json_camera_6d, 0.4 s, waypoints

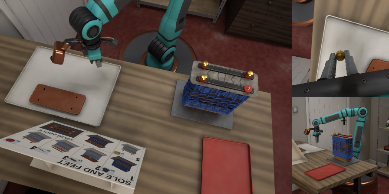R -208 -154 847, -4 41 91, 23 89 -39, 21. Base. Camera 826, 5 -40 -91
{"arm": {"position": [-0.208, -0.154, 0.847], "rotation": [0.972, -0.197, 0.126, 0.231, 0.892, -0.388], "gripper": 0.021}, "base": [0.000, 0.000, 0.000]}

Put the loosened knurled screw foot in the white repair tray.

{"arm": {"position": [-0.224, -0.126, 0.919], "rotation": [0.969, 0.241, -0.057, -0.243, 0.882, -0.404], "gripper": 0.000}, "base": [0.000, 0.000, 0.000]}
